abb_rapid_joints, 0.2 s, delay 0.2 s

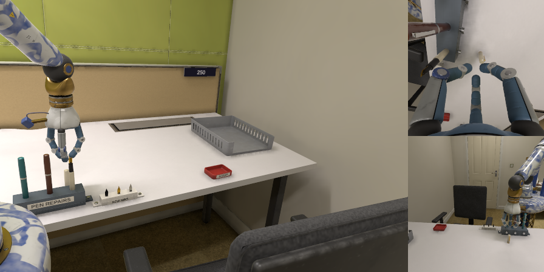R joints -34 45 -40 101 38 47 -40, 537 39 115, 2 0 -100, 96 27 2, 17, tips 0 -17 146, 14 8 146, -14 8 146. Torso joints 530. Base. Camera -268 -325 495, 94 -4 -34, -1 -100 9
MoveAbsJ [-34.1,44.6,-40.2,101.4,38.0,47.3,-40.1], vmax, fine, tool0;
g_MoveTo 17.4;
Set_thumb [0.0,-17.0,146.2];
Set_index [14.3,8.2,146.2];
Set_middle [-14.4,8.3,146.0];
Set_torso [530.2];
Set_base [0.0,0.0,0.0];

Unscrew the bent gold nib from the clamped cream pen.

MoveAbsJ [-38.9,40.8,-47.4,106.2,38.9,49.8,-26.6], vmax, fine, tool0;
g_MoveTo 17.3;
Set_thumb [0.0,-16.9,147.1];
Set_index [14.8,8.1,146.9];
Set_middle [-14.4,8.2,146.9];
